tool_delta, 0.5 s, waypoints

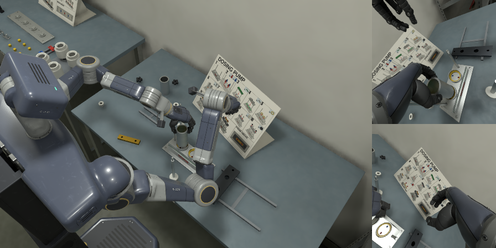R 137 949 768, 0 100 1, 53 0 85, 32, tips 15 23 124, 24 70 125, 6 70 125, -10 40 66, -22 39 59. L -23 1079 790, 0 100 -1, -99 0 -14, 41, tips 15 -19 124, 24 -75 125, 6 -75 125, -10 -43 56, -22 -42 51. Base. Camera 2123, 0 79 61, 100 0 0

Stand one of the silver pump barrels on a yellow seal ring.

R500500500500500500499t500500500i500500499m500500500r500500500l500500500 L500500522500500500485t503459484i497522494m500521492r500500500l500500500 B500500500
